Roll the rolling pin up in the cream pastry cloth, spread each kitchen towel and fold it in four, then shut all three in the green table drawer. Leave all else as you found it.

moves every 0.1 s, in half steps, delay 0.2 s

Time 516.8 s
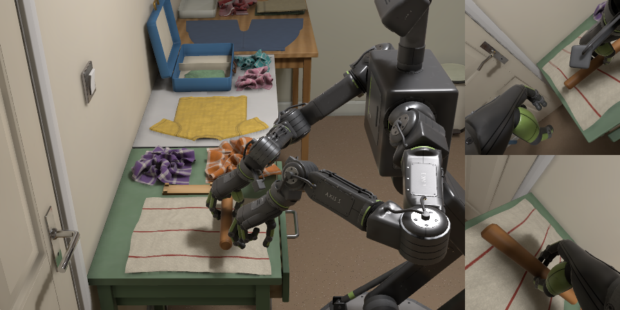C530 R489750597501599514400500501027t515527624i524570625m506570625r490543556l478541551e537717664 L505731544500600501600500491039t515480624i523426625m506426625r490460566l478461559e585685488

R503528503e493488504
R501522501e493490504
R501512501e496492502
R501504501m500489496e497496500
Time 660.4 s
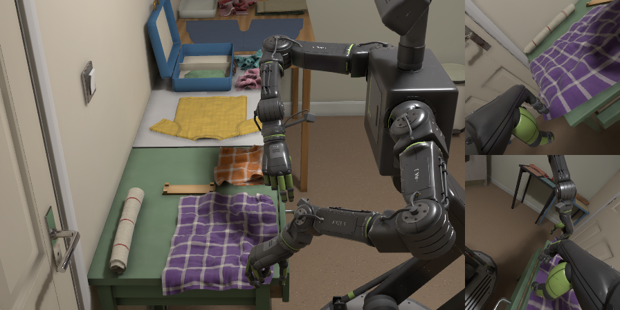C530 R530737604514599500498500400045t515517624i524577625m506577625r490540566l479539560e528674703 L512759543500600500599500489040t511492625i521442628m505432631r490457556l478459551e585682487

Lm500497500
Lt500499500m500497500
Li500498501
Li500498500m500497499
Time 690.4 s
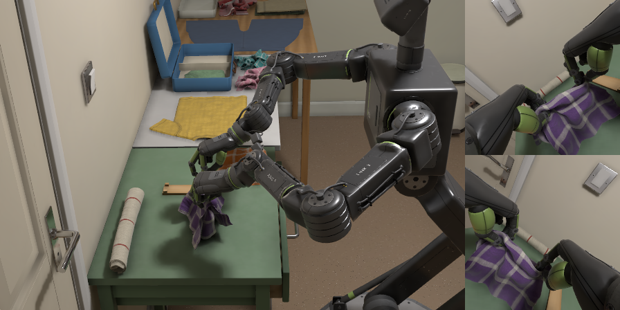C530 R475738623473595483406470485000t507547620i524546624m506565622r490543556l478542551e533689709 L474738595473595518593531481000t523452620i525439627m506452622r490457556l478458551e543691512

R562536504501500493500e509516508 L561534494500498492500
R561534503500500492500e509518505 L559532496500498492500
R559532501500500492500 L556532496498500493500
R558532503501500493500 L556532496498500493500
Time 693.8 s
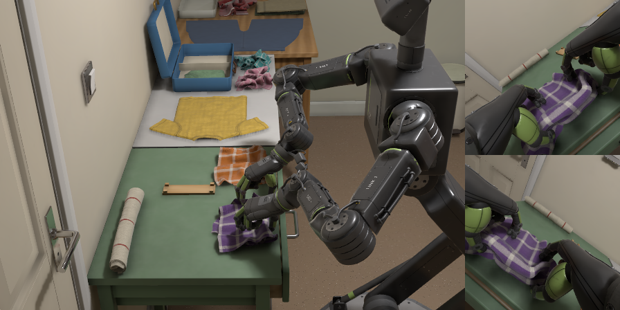C530 R509757623487598483402485485056t515511624i524582625m506582625r490540566l479539559e538703712 L508757594488598517597516481056t515489624i524418626m506418625r490460566l478461560e553701506

R506498500 L507496501
R507498501 L506496500
R507496501 L506496500
R506494500 L507494501
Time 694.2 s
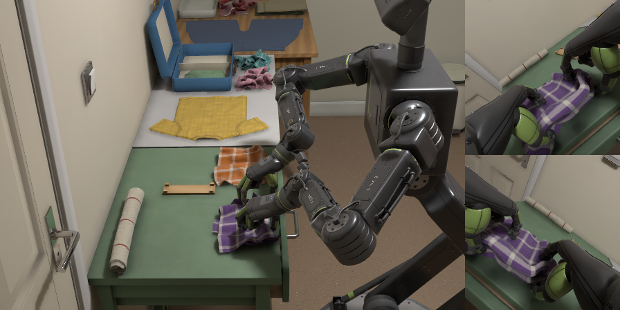C530 R510757623487598483402485485056t515511624i524582625m506582625r490540566l479539559e539703712 L509757594488598517597516481056t515489624i524418626m506418625r490460566l478461560e554701506

R506492500 L506492500
R504490501 L504492501
R504490501 L504490501
R506490500 L504490501
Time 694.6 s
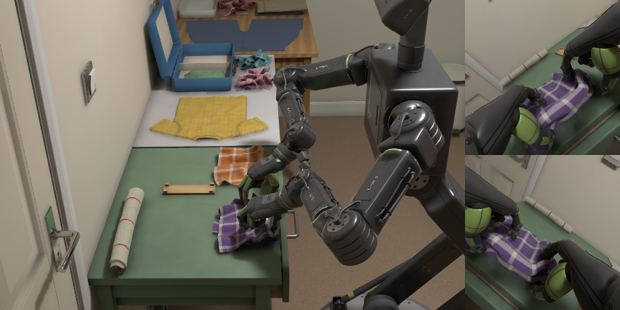C530 R511757623487598483402485485056t515511624i524582625m506582625r490540566l479539559e539703712 L510756594488598517597516481056t515489624i524418626m506418625r490460566l478461560e554701506

R506492500 L504492501
L504494501
R501496501
hold
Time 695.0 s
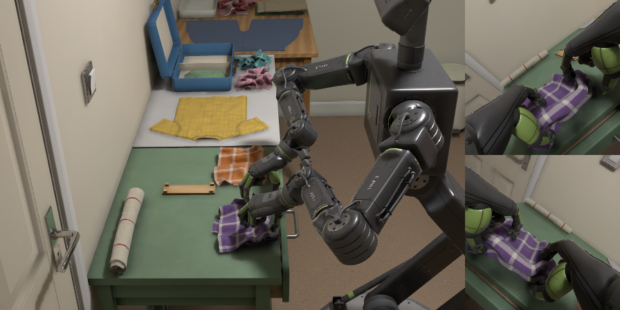C530 R512755623487598483402485485056t515511624i524582625m506582625r490540566l479539559e538702712 L511755594487598517597516481056t515489624i524418626m506418625r490460566l478461560e554700506

hold
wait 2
R503500500t500505500i500495500m500495500 L503498500t500495500i500505500m500505500
R504502501 L506500500
R506504500t500505500i500495500m500495500 L507500501t500495500i500505500m500505500
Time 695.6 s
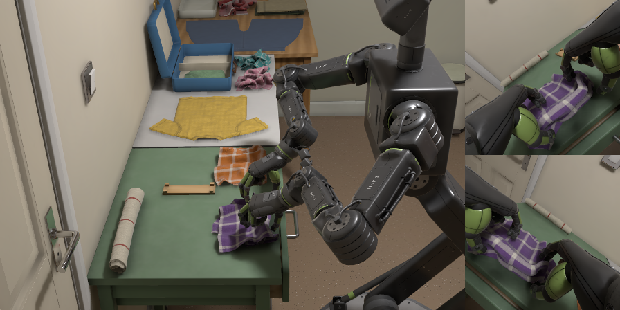C530 R512755623487598483402485485055t515512624i524582625m506582625r490540566l479539559e538702712 L511755594487598517597516481055t515488624i524418626m506418625r490460566l478461560e554700506

R507504498t500504500i500495500m500495500 L507502501t500496500i500506500m500505500
R507504498t500504500i500495500m500495500 L508502500t500496500i500506500m500505500
R507506498t500504500i500495500m500495500 L510502501t500496500i500507500m500505500
R506506497t500504500i500495500m500495500 L510502501t500496500i500507500m500505500
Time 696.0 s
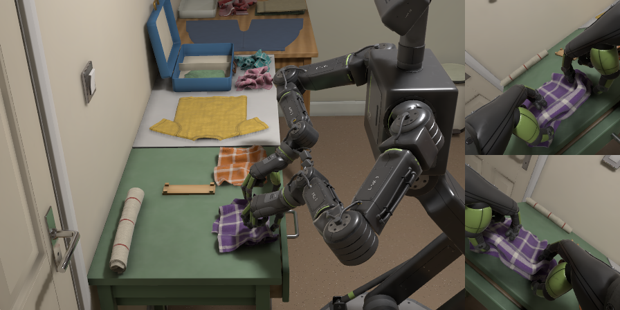C530 R513756623488598483402485485042t515518624i524575626m506574625r490540566l479539559e538703712 L512755594488598517597516481042t515482624i524426626m506425625r490460566l478461560e554700505

R504504498t500504500i500494500m500495500 L510504501t500496500i500507500m500505500
R504504501t500504500i500494500m500495500 L507504498t499496500i500507500m500505500
R504506501t500504500i500494500m500495500 L504504501t499496500i500507499m500505500
R503506500t500504500i500494500m500495500 L501502501t500496500i500507499m500505500
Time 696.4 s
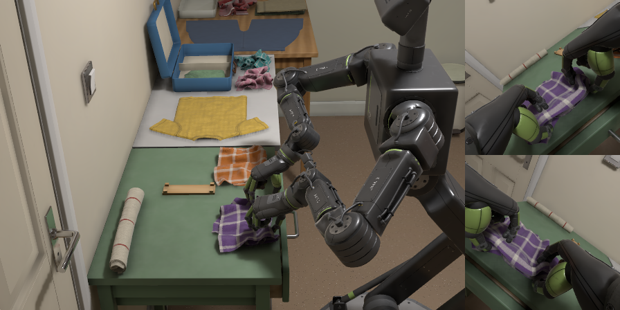C530 R513757622487598483402485485031t515522624i524568626m506568625r490540566l479539559e539704711 L513756594487598517597516481029t516478624i524435626m506432625r490460566l478461560e555701505

R503504500t500504500i500494500m500495500 L501502501t500495500i500506500m500505500
Rt500504500i500494500m500495500 Lt500495500i500504500m500505500
R501500501t500505500i500494500m500495500 Lt500495500i500505500m500505500
Rt500505500i500494500m500495500 Lt500495500i500506500m500505500
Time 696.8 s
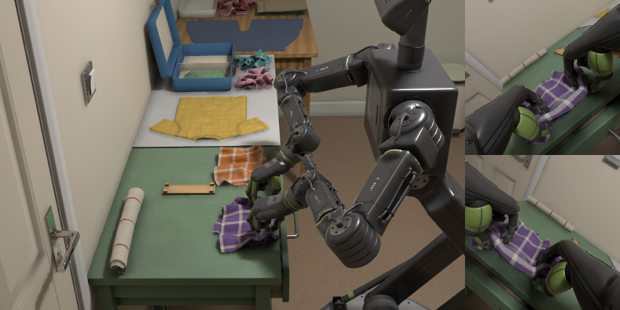C530 R514759622488598483402485485019t515527624i524560626m506562625r490540566l479539559e539705711 L514757594488598517597516481017t515472624i524443626m506438625r490460566l478461560e556702505

R501498501t499505500i500494500m500495500 Lt500495500m500505500
Rt499505500i499493500m500494500 Lt500495500i499506499m500505500
Rt500505500i499493499m500494500 Lt500494500i499506499m500505500
Rt500506499m500494499 Lt500494500m500506500
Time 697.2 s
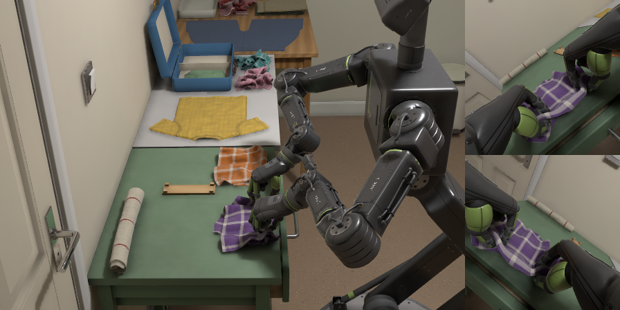C530 R514759622488598483402485485007t515532625i524553626m506556626r490540566l479539559e539705711 L514757594488598517597516481005t515467625i524448626m506444626r490460566l478461560e556702505

Rt500507500m500493499 Lt500493499m500506499
Rt500504499m500496499 Lt500494498m500503498
Rt501511497i498494498m500494497r500500499l500500499 Lt501485496i498506498m499506497r500499499l501500499
Rt502521493i497489496m499490495r500500497l500500497 Lt502478492i497509496m499510494r500500497l501500497
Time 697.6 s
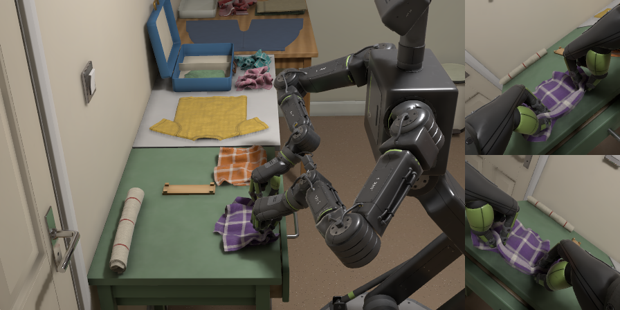C530 R514759622487598483402485485001t515534626i524550626m506551627r490540566l479539559e539705711 L514757594487598517597516481001t515466626i524452625m507448627r490460566l478461560e556702505

Rt503526490i496487494m498488493 Lt503473490i496512495m499512494
Rr500500497l501500497 Lm499512493r500500497l501500497
Ri494489495m500488493r500500497 Li494511495r500500497
Rr500500497l501501498 Lr500500497l500500498
Rr500500497l500501498 Lr500500497l500500498
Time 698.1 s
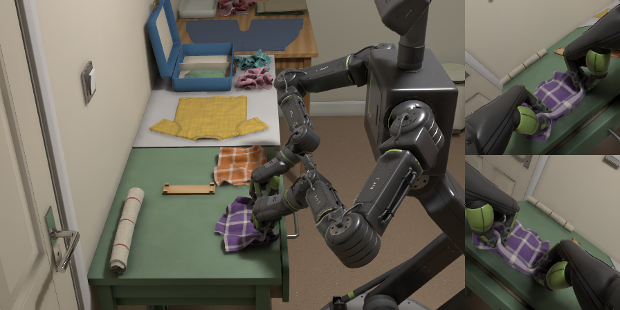C530 R514759622487598483402485485000t515536625i527548625m502549625r490540563l479539556e539705711 L513757594487598517597516481000t515464625i527453625m508449626r490460563l479461557e556702505

Ri496487495r500500497l500500498 Li496511495l500500498
Rl500500498 Lr500499497l500499498
Rr500501497l500501498 Ll500499498
Ll500499498
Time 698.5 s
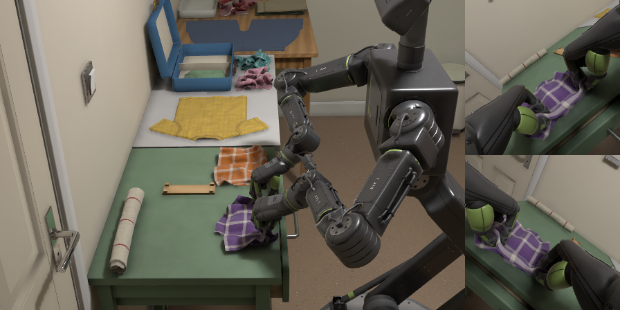C530 R514759622487598483402485485000t514536625i523550626m502549625r490540559l479540553e539705711 L514757594487598517597516481000t513464625i523451625m509449626r490460559l479461554e556702505

Lr499499499
Rr499501499l500501499 Ll500499499
R499494501 L500492500r500498499
R496484502r500502499e493486502 L497484500
R490468502e489474503 L490468502
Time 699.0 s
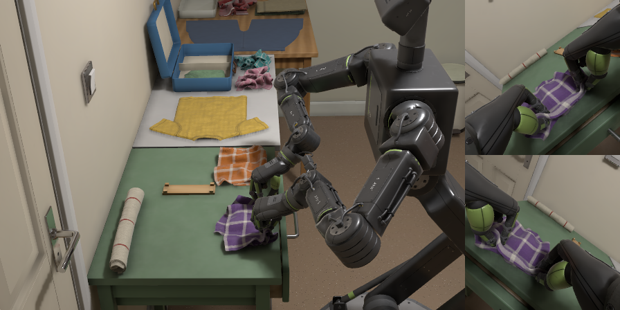C530 R514759622488598483402485485000t513536625i522549625m502549625r490541557l478541551e539705711 L514757594487598517597516481000t513464625i522451625m509449626r490459557l478459551e556702505

R486452503 L483452500
R480434503 L477434501
R476422502 L473424502501500499500e482454496
R472418501 L469418501
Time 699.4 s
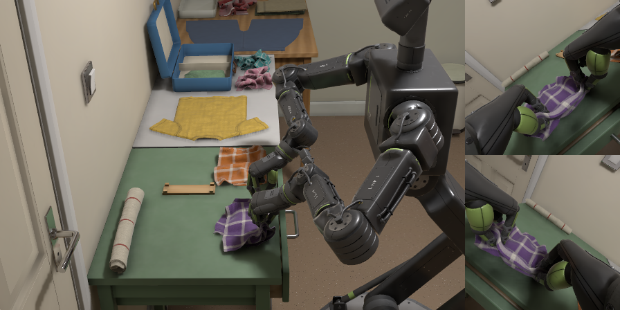C530 R511752622487598483402485485000t513536625i522549625m502548625r490543556l478542551e537701711 L511751594487598517597516481000t513464625i522451625m509449626r490457556l478458551e554699505

R469420504e487446505 L466418501500502500500
R460428504500500503500e490452504 L460428501
R453438503e493462502 L451438503500500503500
R442452503499500504500e494468500 L438452502500500506500
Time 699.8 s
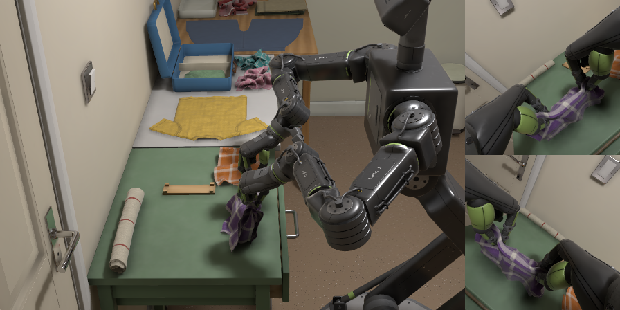C530 R505736623487598483402485485000t513536625i522549625m502548625r490543556l478542551e534691712 L504735594488598518597515481000t513464625i522451625m509449626r490457556l478458551e551689505

R431462503500500506500 L429464502500500506500
R422474503500500506500 L424474502500500506500
R419478503499500507500 L418480502500500508500
R418488505499500507500 L418488502500500508500e475494526
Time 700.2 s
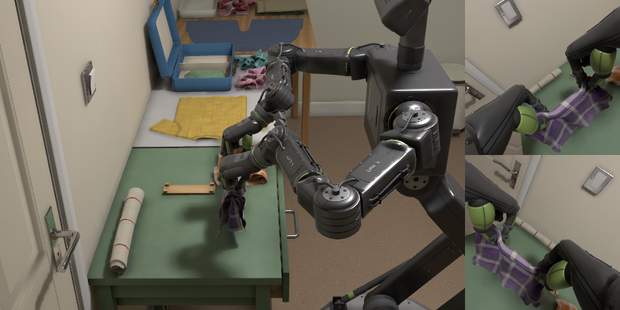C530 R492725623485597483403482485000t513536625i522549625m502548625r490543556l478542551e533683712 L491724594486597518596518480000t513464625i522451625m509449626r490457556l478458551e546684507

R418494505500500508500 L418494502500500506500e474496528
R427502505 L426502502500500506500e475504529
R438506504500500506500 L439508500500500506500e481506523
R453504503500500506500 L456504500500500506500
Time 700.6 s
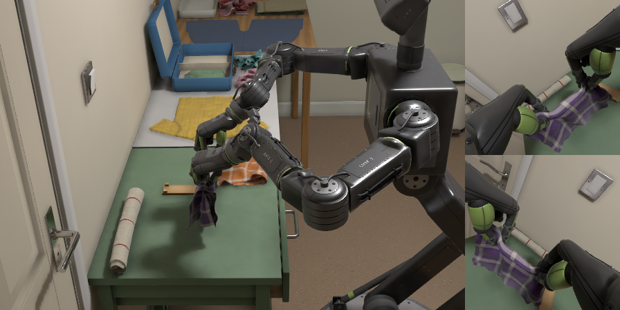C530 R473722623480597483404478485000t513536625i522549625m502548625r490543556l478542551e531682709 L472721595482597518596522480000t513464625i522451625m509449626r490457556l478458551e541683512

R472506504 L472502501
R487502502 L486502500
hold
hold
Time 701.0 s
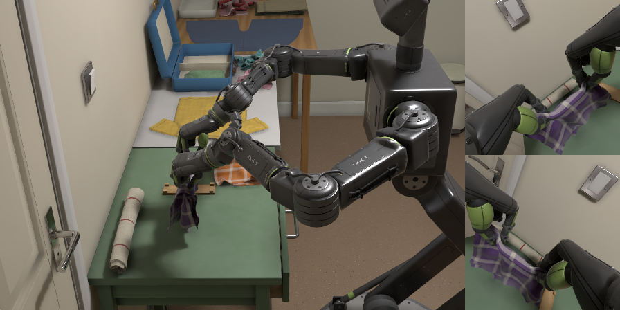C530 R462724624478596483404475484000t513536625i522549625m502548625r490543556l478542551e530683706 L461723595479596518595525480000t513464625i522451625m509449626r490457556l478458551e538684516

hold
hold
hold
hold
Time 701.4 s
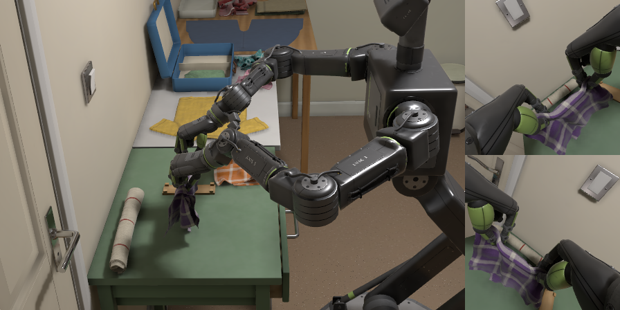C530 R461724623478596483404475485000t513536625i522549625m502548625r490543556l478542551e530683706 L461723595479596518595525480000t513464625i522451625m509449626r490457556l478458551e538684517

L503498500
hold
hold
R506504503 L507502498499500501500
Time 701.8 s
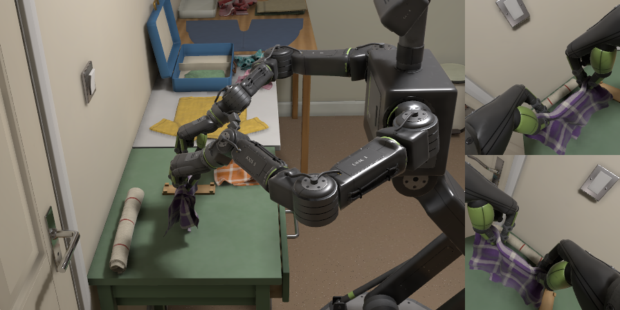C530 R461724623478596483404475485000t513536625i522549625m502548625r490543556l478542551e530683706 L461723595479596518595525480000t513464625i522451625m509449626r490457556l478458551e538684517

R511512503500500503500 L514510500
R521524501 L521522501500500503500
R530532501500500503500e507518510 L530534501500498503500
R538542500500500503500e509522511 L540542499500498503500
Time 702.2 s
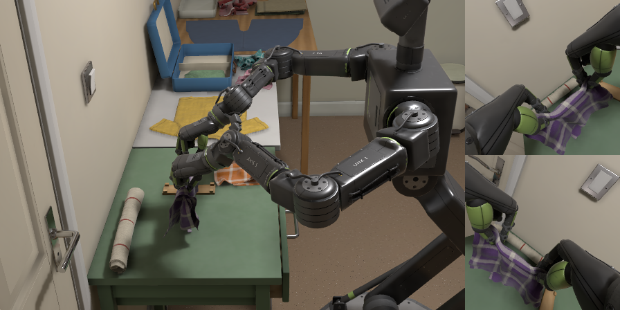C530 R462725623477596483405474484000t513536625i522549625m502548625r490543556l478542551e530684706 L462724594478596518595525480000t513464625i522451625m509449626r490457556l478458551e538685516

R544546503500500503500 L547546500499500504500
R551548502500500503500 L552546500
R555544500 L555544500
R559542501500500497500 L561540500500500497500
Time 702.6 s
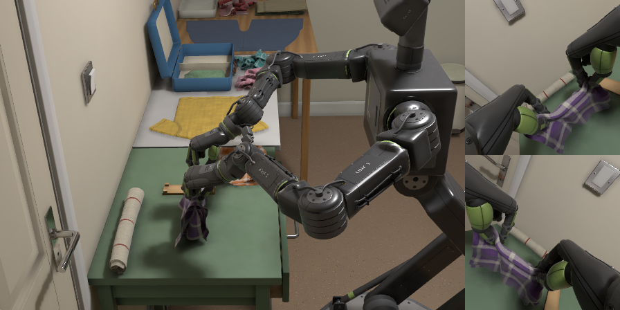C530 R470734623475595483405472485000t513536625i522549625m502548625r490543556l478542551e532689708 L469733594475595518594528481000t513464625i522451625m509449626r490457556l478458551e542690513

R562538501e512522508 L564538500500500494500e519514485
R564536500501500496500 L562536498500500494500
R562536498501500493500 L562534498500500494500
R559534499501500493500 L562534498500500494500
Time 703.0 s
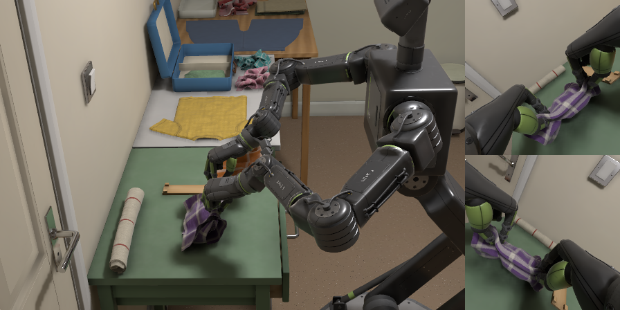C530 R482744623475595483405473485000t513536625i522549625m502548625r490543556l478542551e535696711 L482743594477596518594527481000t513464625i522451625m509449626r490457556l478458551e547696510

R558532500500500494500 L559532499498500493500
R557530501498500493500e510518504 L555530500498500493500
R552528500500500492500 L552528500500500492500
R545524499501500493500 L547522500500500492500e511506494
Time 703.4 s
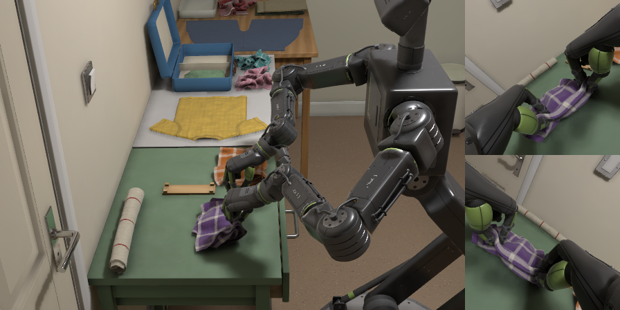C530 R496752623480596483404477485000t513536625i522549625m502548625r490543556l478542551e538702712 L495751594481597518596522481000t513464625i522451625m509449626r490457556l478458551e552700507

R537520499501500493500 L538518500498500493500e507502496
R527512501500500494500 L527512501e506504497
R518508501 L517508500500502497500e504502498
L508502500
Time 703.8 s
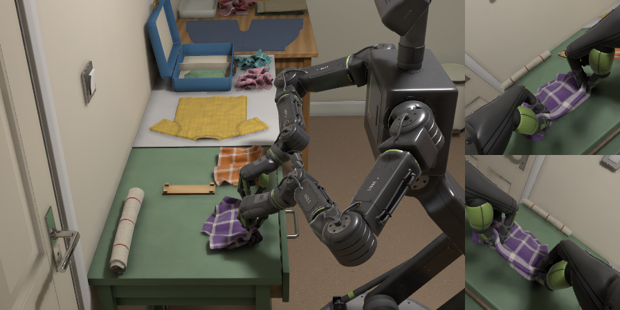C530 R506757623485597483403482485000t513536625i522549625m502548625r490543556l478542551e540705712 L505756594486598517597517481000t513464625i522451625m509449626r490457556l478458551e554702506

hold
R501498501
hold
Rt504524491m503491495
Rt503516494i500494497m504497497r500499502l500499501 Lt504483493i500505497m497505496r500501502l500501501
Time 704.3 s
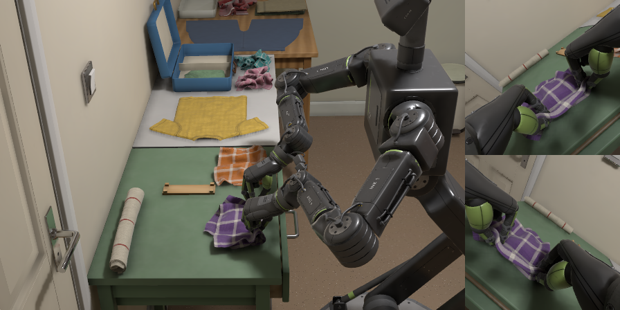C530 R508758623486598483402484485000t513536625i522549625m502548625r490543556l478542551e540706712 L507757594488598517597516480000t513464625i522451625m509449626r490457556l478458551e555702506

Rt502501498i502509501m502509500r500499503l501498505 Lt503499498i503489502m499493499r500501503l500501503
Rt501490499i501517501m501519500r500498508l500499506 Lt502511499i501482500m499484499r500502508l501502507
Rt501488500i501520501m500519501r500499505l500498507 Lt502514500i500482500m499483500r500501505
Ri500516499m501512500
